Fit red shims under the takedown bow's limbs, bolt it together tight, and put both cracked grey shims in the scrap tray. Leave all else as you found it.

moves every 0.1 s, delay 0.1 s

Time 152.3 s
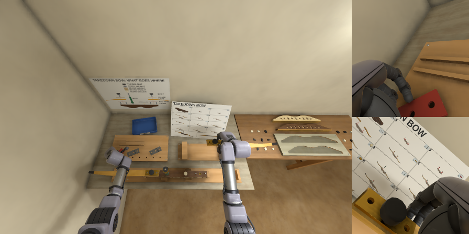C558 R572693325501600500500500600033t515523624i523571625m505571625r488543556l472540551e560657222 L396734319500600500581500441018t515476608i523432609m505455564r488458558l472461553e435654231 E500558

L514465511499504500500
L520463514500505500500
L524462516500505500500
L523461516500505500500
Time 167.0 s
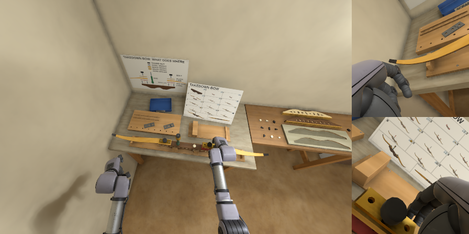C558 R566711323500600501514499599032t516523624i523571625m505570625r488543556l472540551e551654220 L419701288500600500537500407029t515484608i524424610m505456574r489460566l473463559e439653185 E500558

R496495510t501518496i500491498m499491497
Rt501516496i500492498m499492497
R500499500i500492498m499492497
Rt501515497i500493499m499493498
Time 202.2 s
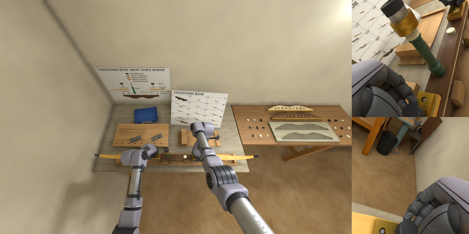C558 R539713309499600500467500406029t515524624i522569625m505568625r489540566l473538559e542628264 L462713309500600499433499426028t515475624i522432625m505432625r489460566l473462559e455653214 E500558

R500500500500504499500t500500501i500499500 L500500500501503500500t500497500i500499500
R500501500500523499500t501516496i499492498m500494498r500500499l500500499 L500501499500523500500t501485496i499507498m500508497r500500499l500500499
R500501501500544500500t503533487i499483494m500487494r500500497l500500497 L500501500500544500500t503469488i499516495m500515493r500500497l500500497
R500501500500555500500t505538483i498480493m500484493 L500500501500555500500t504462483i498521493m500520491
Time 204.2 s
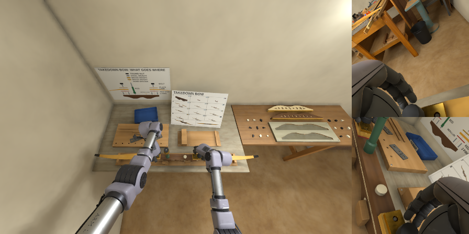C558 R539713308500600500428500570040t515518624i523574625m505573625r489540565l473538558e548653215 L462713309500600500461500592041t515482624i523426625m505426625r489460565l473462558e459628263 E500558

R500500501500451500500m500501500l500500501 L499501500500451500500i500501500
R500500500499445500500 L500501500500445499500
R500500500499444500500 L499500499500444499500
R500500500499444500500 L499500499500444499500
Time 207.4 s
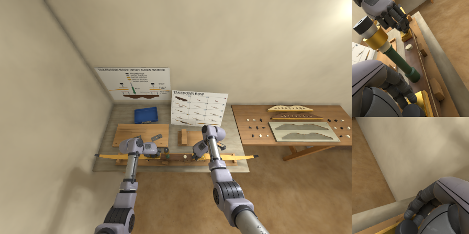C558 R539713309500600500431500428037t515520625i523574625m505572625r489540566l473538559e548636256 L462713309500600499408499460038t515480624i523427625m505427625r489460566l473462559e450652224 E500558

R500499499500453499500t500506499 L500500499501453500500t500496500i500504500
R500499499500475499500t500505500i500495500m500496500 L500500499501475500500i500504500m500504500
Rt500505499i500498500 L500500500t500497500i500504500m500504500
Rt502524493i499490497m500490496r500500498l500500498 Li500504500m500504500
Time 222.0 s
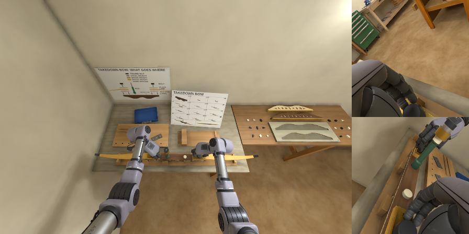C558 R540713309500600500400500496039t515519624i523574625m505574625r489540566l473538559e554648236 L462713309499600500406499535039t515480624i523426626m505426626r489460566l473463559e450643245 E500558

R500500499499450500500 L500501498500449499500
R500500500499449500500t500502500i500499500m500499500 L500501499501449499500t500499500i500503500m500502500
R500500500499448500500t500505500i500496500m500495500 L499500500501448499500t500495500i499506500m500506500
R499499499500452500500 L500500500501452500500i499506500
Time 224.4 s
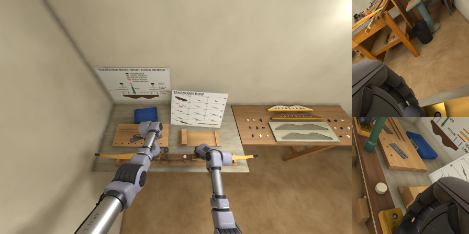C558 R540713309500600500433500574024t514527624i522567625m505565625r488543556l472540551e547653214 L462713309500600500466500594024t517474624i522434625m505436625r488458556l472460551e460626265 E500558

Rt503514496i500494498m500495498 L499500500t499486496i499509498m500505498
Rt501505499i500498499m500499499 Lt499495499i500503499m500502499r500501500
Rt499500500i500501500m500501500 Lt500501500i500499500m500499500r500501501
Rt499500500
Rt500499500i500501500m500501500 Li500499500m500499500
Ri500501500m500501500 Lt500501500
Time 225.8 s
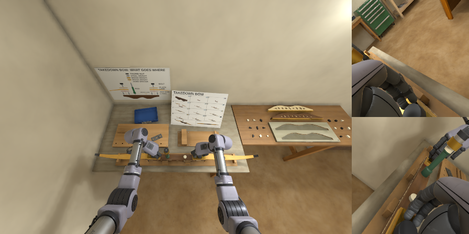C558 R540713309500600500402500479039t515519625i523574625m505573625r489541565l473538558e553646241 L462713309499600500402499518040t516481624i523426626m505426625r489460565l473462558e449646240 E500558

R500500500500449500500t500503499i500499500m500499500l500500501 L500501499500448499500t499498500i500503500m500502500r500500501
R499500500500447500500t500505500i500496500m500496500 L500500500501447499500t499495500i499506500m500505500
R499499499499452500500 L500500500501452499500m500505500
R500498500499469499500t500503500i500496500m500496500 L500500500501469499500t500496500i499506500m500505500
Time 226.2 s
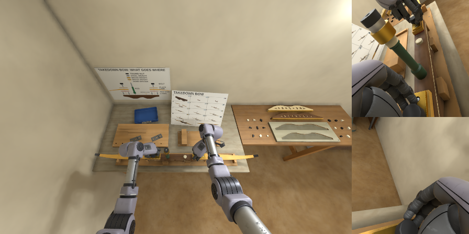C558 R540713309499600500442500419032t515524624i523571625m505570625r489540566l473538559e546633259 L462713309500600499415499447031t515477624i522431626m505430625r489460566l473463559e451652220 E500558

Rt500504500i500496500m500496500 L501499500t500496500m500505500
R500500500500498499500t500499500i500496500m500496500 Lt500496500i500501500m500503500
Rt499500500i500501500m500501500 L500500500t501492498i500506498m500503498
Rt501517495i499492498m500494498r500500499l500500499 Lt503476492i499514495m500510495r500500498l500499498
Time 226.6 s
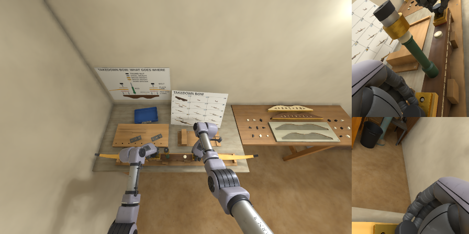C558 R540713309500600500451500413028t515524624i522568625m505567625r489540566l473538559e544631261 L462713309500600500421500439026t515474624i522433626m505433625r489460566l473463559e452653218 E500558

R500500501500503500500t503535487i499484495m500486494r500500497l500500497 L500500500500503500500t504466486i498520493m500516493r500500497l500500497
R500500500500521500500t506545477i498476491m500479490 L500500500500521500500t504469488i499518494m500514494r500500497
R500500500500540500500t506542479i498477492m500481491r500500497l500500498 L500500501500540501500i498518494m500514494r500500497l500500498
R499500500500550500500t506540481r500500497l500500498 L500500500500550500500t502471489m500513495r500500497l500500498
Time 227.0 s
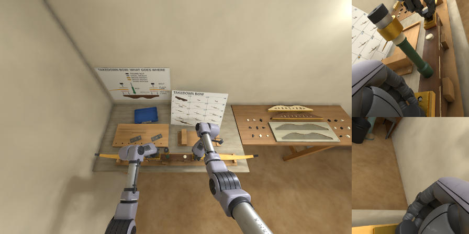C558 R540713309501600500428501431022t514529623i522567625m505565624r489540562l473538556e548637255 L462713309499600500407499464023t518473624i522434625m505436624r489460563l473462556e449651225 E500558

R499500500500552501500t506536484i498480493m500483493l500500498 L501500499499552500500t499475491i499515495m500510496r500500497l500500498
R499501500501551501500t506530488i499484495m500486495r500500497l500500498 L500500499499551500500t497479494i499513497m500507498r500500497l500500498
R499501499501550501500t506524492i499488497m500490497l500501498 L500500499500551500500t495483495i499511497m500505498r500499497l500499498
R499500499500551501500t505518495i499491498m500493498r500501497l500501498 L500500499500551500500t493486496i499510498m500503499l500499498
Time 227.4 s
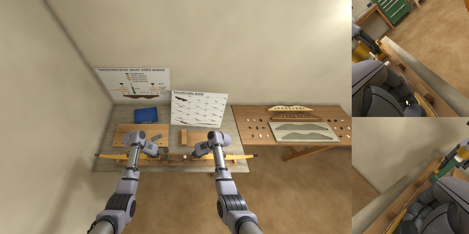C558 R540713309501600500400501499023t513528624i522567625m505565625r489540559l473538554e554648235 L462713309500600501407499537023t520473624i522433626m505437624r489460559l473462554e450643245 E500558

R499501499500552500500t505513496i499493498m500495498l500501498 L500500498499552500500t492490497i499509498m500501500r500499498l500499498
R499501500500552500500t506510498i500496499m500496499r500501498l500501498 L500500500500553500500t491491497r500499498
R499501500501547500500t507509498i500497499m500498499r500501499 L501500501500548501500t493489497m500505499r500499499l500499499
R498501498501530500500t508512498i500496499r500501499l500501499 L502499501500531501500t494487496i500507498m500507497r500498499
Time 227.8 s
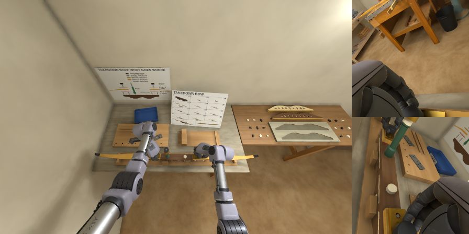C558 R540713309500600499425500566023t512526624i522567625m505563624r488542556l472539551e550653217 L462713308501600500456500590025t515474624i522434626m505434625r488458556l473461552e458629262 E500558

R497501498t508517496i499493498m500497499 Lt498483495i499509497m500507497l500499499
R497501499500502500500t507522494i499490498m500494498
Rt507523493 Lt501483495m500505498
Rt507522493i499490497 Lt501481495i499510497
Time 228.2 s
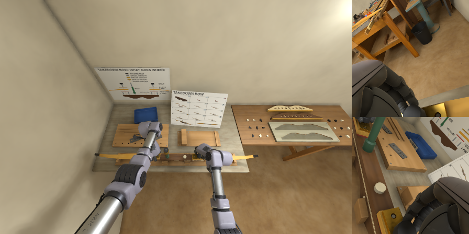C558 R540713309499600500433500574023t513527624i522566625m505563624r488542556l472540551e548653214 L462713308500600500466500594024t513474624i522434625m505436625r488457556l472460551e460627264 E500558

Rt506516496i499493498m500496499 Lt501485496i500508498m500504498
Rt502505499i500498499m500499499 Lt500495499i500503499m500502499
Rt500499500i500501500m500501500 Lt500501500i500499500m500499500
hold
Rt501500500i500501500m500501500 Lt500501500i500499500m500499500
Rt501500500i500502500m500501500 Li500499500m500499500
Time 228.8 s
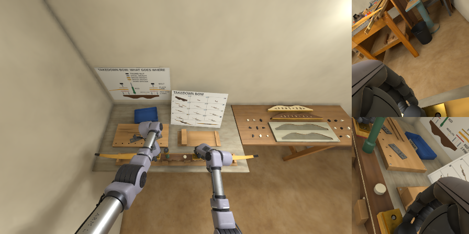C558 R540713309499600500433500574027t512524624i522567625m505564624r488542556l472540551e547653214 L462713308500600500466500594028t513476624i522433626m505434625r488457556l472460551e460627264 E500558

R499502499500496499500t501499500i500504500m500503500 L500501501500496500500t500503500i500497500m500497500
R500501500500477499500t502495499i501506500m500509500r500499503l500499502 L500501501500477500500t500506500i501494500m500493500r500501503l500501503
R500501501500457500500t503502500i500499500m500501501r500498510l501497509 L499500501501457500500t502498500i500503499m500501500r500503510l501502509
R501500501500446500500t502502500i500496500m500497501 L499500499500446500500t502494500i500505499m500504500
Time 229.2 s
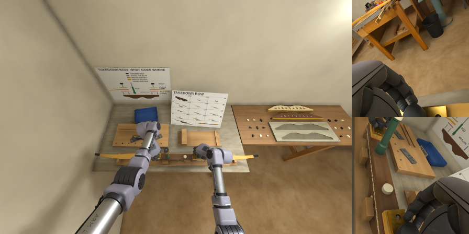C558 R539713309500600500413500549035t514521624i523572625m505571625r488541560l473538554e552652221 L462713309500600501438499578035t513480624i523429625m505430625r488459560l473462554e456633258 E500558

R501499500500448500500t501501500i500496500m500497500r500499506l500499505 L499500499500449500500i500505500m500504500
R500499501500465501500t500499500i500496500m500497500 L499500499500466499500t501495500i500498500m500502500r500500502
R500499501499487501500t501518496i499493498m500493497r500500499l500501499 L500500500500487499500t502484496i499507498m500507497r500500499l500500499
Rt504536488i499485496m500485494r500500497l500500498 Lt504468488i499516495m500516493r500500497l500500497
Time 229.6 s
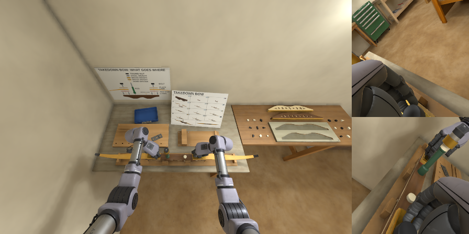C558 R539713309500600500400500501026t515524624i522566625m505564624r489540566l473538559e554649235 L462713309499600500408500540026t515474624i522433625m505434625r489460565l473462559e451642246 E500558

Rt506546478i498479492m500480490l500500497 Lt504464485i498519494m500518492
Rt505542480m500482491r500500497 Lt504468487i499516495m500516493r500500497l500500498
R499500500500504500500t505539482m500482492r500500497l500500498 L501500500500504500500t504469488i499516495m500515494r500500497l500500498
R499500500500523500500t504533486i499483494m500485494l500500498 L500500500500523500500t503471489i499515495m500514494l500500498
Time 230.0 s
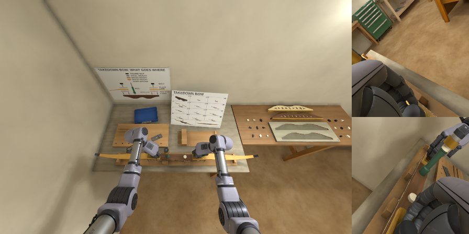C558 R540713309500600499400500503022t514528624i522566625m505564624r489540561l473538556e555649234 L462713309500600500409500541023t515472624i522434625m505435624r489460561l473462556e451642247 E500558

R499500500500543500500t504527491i499487496m500488496r500500497l500500498 L500501500500543500500t503474490i499513496m500513495r500500497l500500498
R499501500500553500500t506520494i499491497m500491497l500501498 L500501499500553500500t499479493i499511497m500510497l500499498
R499500499501553500500t509514497i499494499m500494498r500501497l500501498 L500500498500553500500t494483495i499510498m500507498r500499497l500499498
R499500499501534500500t510510498i500496499m500496499l500501498 L499500498500534500500t489485496i499510498m500505499l500499498
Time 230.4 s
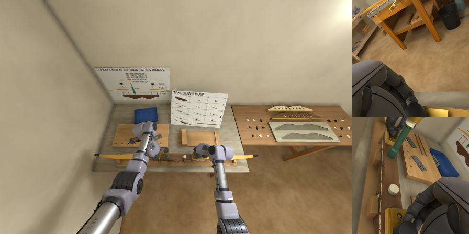C558 R540713309500600499424500565021t510528624i522566625m505561624r488540558l473538553e550653217 L463713309501600501454500589022t522472624i522432625m505438624r488460558l473461553e458630262 E500558

Rt509507499i500497500m500500501r500501498l500501498 L497500498499515501500t490487496i499509498m500502499l500499498
R496501498500503500500t507505499m500502501r500501499 Lt497491497i500508498m500498500r500499499
Rt506505499i500497499r500501500l500501500 Lt503496499i500505499m500496501l500499499
Rt504503499i500498499 Lt503498500i500504499m500498501
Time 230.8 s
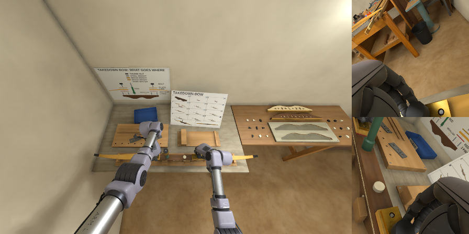C558 R540713309500600500432500574023t513526624i522567625m505562625r488542556l472539552e547653214 L463713309501600500467500594021t510471623i522432625m505438624r488458556l472460551e460626265 E500558

Rt501502500i500499500m500499500 Lt501498500i500501500m500501500
Rt500501500i500501500r500499500l500499500 Lt500499500i500499500m500503499r500501501l500501501
Rt500501500m500500499 Lm500502499
Rt501501500i500502500m500501500 Lt501500500i500499500m500501499
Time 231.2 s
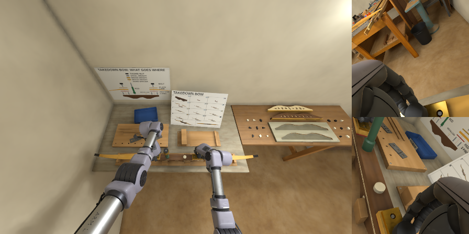C558 R540713309500600500433500574026t512524624i522568625m505563624r488541557l473539552e547653214 L463713309500600500467500594023t509472623i522431626m505437624r488459557l472461552e460626265 E500558

Rt501500500m500502500 Li500499500m500500499
Rt501498499i500504500m500503500 Lt501502500i500497500m500498500
Rt502495499i501506500m500510500r500500503l500500502 Lt503507500i501494500m500491500r500500502l500501502
Rt503492500i501508500m500514500r500499505l500499505 Lt505510500i501493500m500487500r500501505l500501504
Rt502495500i500504500m500510500r500499506 Lt505509501i500496500m500488501r500501506l500501505
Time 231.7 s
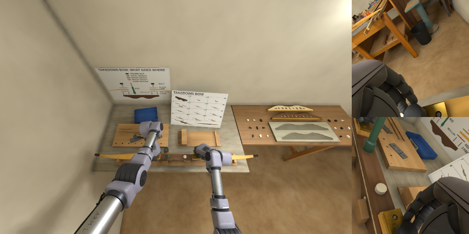C558 R539713309500600500433500574036t513521624i523573625m505570625r488541558l473539553e547653214 L462713309500600500467500594034t511477624i523426626m505431624r488459558l473462553e460626265 E500558

Rm500503500r500499505l500499504 Lt503504501i500499500m500495501r500500506l500501505
Rt500501500r500500504l500500503 L500500500t501500501i500501500m500500501r500500504
R500498500t500498500i500502500m500501500 L500500500500497500500
R500491500500498500500 L500500500500484500500t500499500m500501500
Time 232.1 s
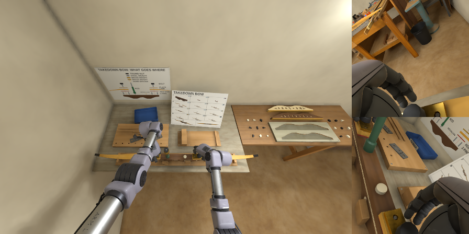C558 R540713309500600500433500574044t515517624i523576625m505576625r489540565l473538558e547653214 L462713309500600500466500594044t515483625i523424626m505423625r489460565l473463559e460626265 E500558

R500484500500496500500r500500501 L500500500501470500500
R500481500500495500500 L499500499500464500500
R501481500500496500500 L500499499500465499500t500501500i500499500m500499500
R500488501 L499489501500478499500t500502500i500498500m500498500
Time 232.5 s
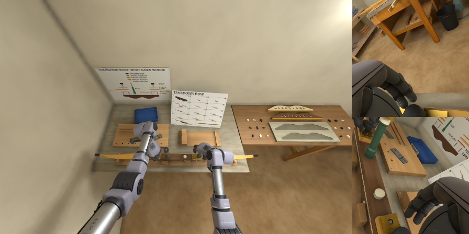C558 R540706309500600500429500570047t515515624i523578625m505578625r489540566l473538559e548653215 L462713308500600500431500572043t515482625i523424626m505424625r489460566l473463559e454637254 E500558

R500496500500499500500 L498480500500491500500t500502500m500498500
L493478500500495500500
L485483499500494500500i500499500
L472491495500492500500
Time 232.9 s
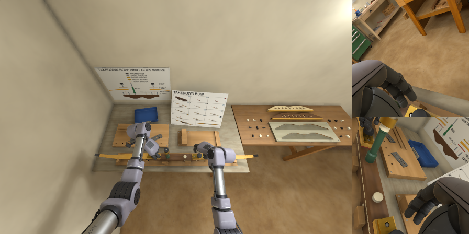C558 R540704309500600500428500569047t515515624i523578625m505578625r489540566l473538559e548653215 L460705308500600500420500560047t515484625i523422626m505422625r489460566l473463559e451641249 E500558

L464497490500490500500
L463498483500488499500
L468496479500487499500
L477492473500485500500
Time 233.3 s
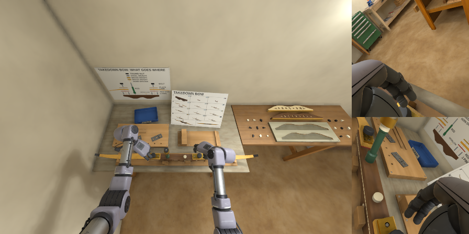C558 R540704309500600500428500569047t515515624i523578625m505578625r489540566l473538559e548653215 L446703303500600501411500546047t515484625i523422626m505422625r489460566l473463559e438647238 E500558

L487489470499486500500
L495492478499491500500
L498497491
L500499500
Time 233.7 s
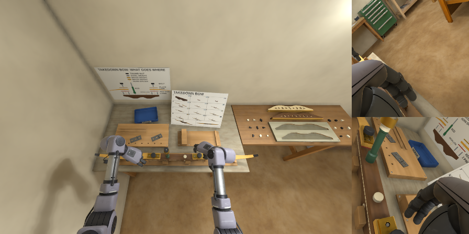C558 R540704308500600500428500569047t515515624i523578625m505578625r489540566l473538559e548653215 L441699293499600500405499531047t515484625i523422626m505422625r489460566l473463559e432650226 E500558

hold
hold
Lt500503500i500496500m500504498
Lt500512501i501487502m500520487
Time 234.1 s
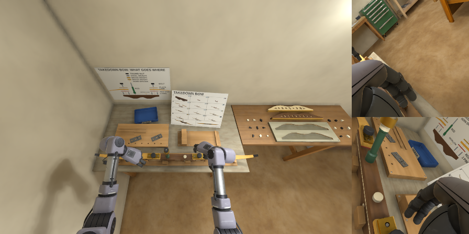C558 R540704309500600500428500569047t515515624i523578625m505578625r489540566l473538559e548653215 L441699293499600500405500531048t515485625i523421626m505423625r489460566l473463559e431650226 E500558

Lt500521500i502479500m500528472
Lt500523498i502480498m500526459
Lt500516497i501487497m500515468
Lm500505483
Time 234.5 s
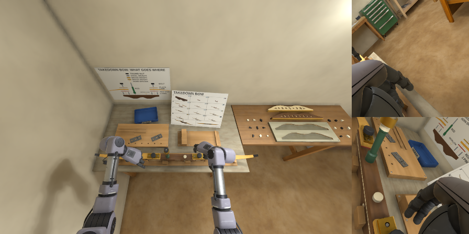C558 R540704309500600500428500569047t515515624i523578625m505578625r489540566l473538559e548653215 L441699293500600500405500531068t515509624i526397625m505455583r489460566l473463559e431650226 E500558

Lm500502493
Lm500500495
hold
B502500498
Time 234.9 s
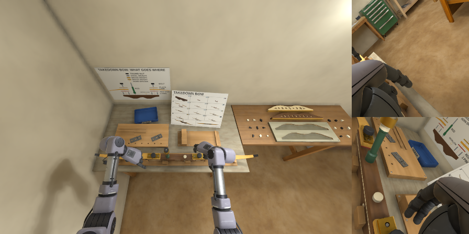C558 R540704309500600500428500569047t515515624i523578625m505578625r489540566l473538559e548653215 L441699293500600500405500531071t515512623i526395624m505457575r489460566l473463559e431650226 E500558

B510501492
R500499501 B522502482
B535502471
B546502462
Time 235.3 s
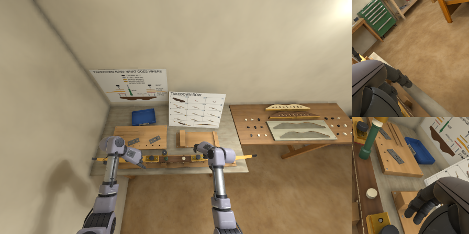C558 R541705313500600500430500571047t515515624i523578625m505578625r489540566l473538559e547654219 L443700301499600500406499534071t515512623i526395624m505457575r489460566l473463559e431651234 E500558

L501500501 B555502454
B561502449
B564502446
B565502445
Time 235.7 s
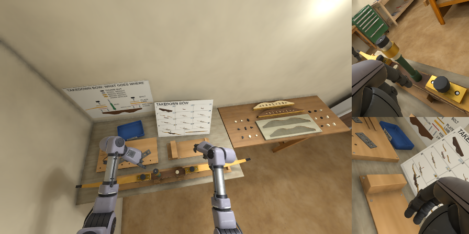C558 R545708315500600500431500573048t515515624i523578625m505578625r489540566l473538559e549657222 L446703305499600500407499536071t515512623i526395624m505457575r489460566l473463559e433653239 E500558

B563502448
B561502449
B553502455
B544501463
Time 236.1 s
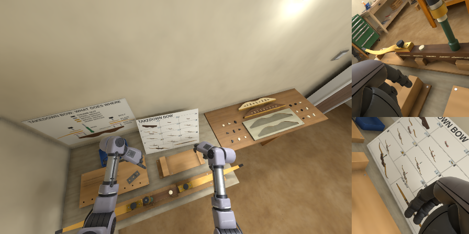C558 R544706313500600500431500572048t515515624i523578625m505578625r489540566l473538559e547655218 L445701302499600500407499536071t515512623i526395624m505457575r489460566l473463559e432652235 E500558

B533501473
B522501481
B509501491
hold
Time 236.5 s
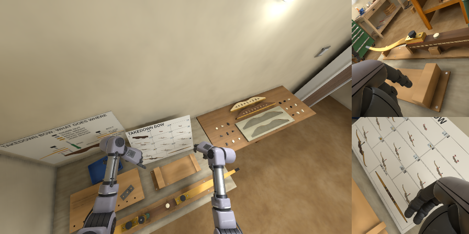C558 R539705308500600500429500570048t515515624i523578625m505578625r489540566l473538559e546654214 L440700295499600500406499533071t515512623i526395624m505457575r489460566l473463559e430651227 E500558

hold
hold
hold
hold
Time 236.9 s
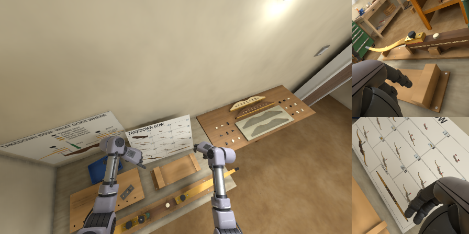C558 R539705308500600500428500570048t515515624i523578625m505578625r489540566l473538559e546654214 L440700293500600500405500532071t515512623i526395624m505457575r489460566l473463559e430651226 E500558

hold
L493511484500504500500t500492502i499507502
L485522468500509500500t500488502i499511502
L482528459500511500500t500486501i499513501
L482527462500511500500t500488496i499511497
